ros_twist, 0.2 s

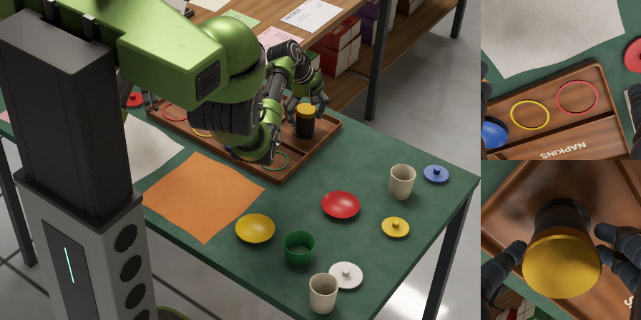R 670 -34 840, 0 0 -100, -81 59 0, 62, tips 0 -40 145, 12 39 146, -12 38 146. L 402 336 923, 0 0 -100, 51 86 0, 126, tips 0 75 145, 12 -74 147, -12 -74 147. Base. Camera -735 -890 2168, 58 45 -67, 61 -79 -1

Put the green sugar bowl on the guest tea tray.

right_twist: {linear: {x: 0.000, y: 0.000, z: 0.000}, angular: {x: 0.00, y: 0.00, z: 0.00}}
right_gripper: {position: 0.072}
right_thumb: {thumb_x: 0.000, thumb_y: 0.000, thumb_z: 0.000}
right_index: {index_x: 0.000, index_y: 0.000, index_z: 0.000}
right_middle: {middle_x: 0.000, middle_y: 0.000, middle_z: 0.000}
left_twist: {linear: {x: 0.000, y: 0.000, z: 0.000}, angular: {x: 0.00, y: 0.00, z: 0.00}}
left_gripper: {position: 0.126}
left_thumb: {thumb_x: 0.000, thumb_y: 0.000, thumb_z: 0.000}
left_index: {index_x: 0.000, index_y: 0.000, index_z: 0.000}
left_middle: {middle_x: 0.000, middle_y: 0.000, middle_z: 0.000}
cmd_vel: {linear: {x: 0.000, y: 0.000}, angular: {z: 0.00}}
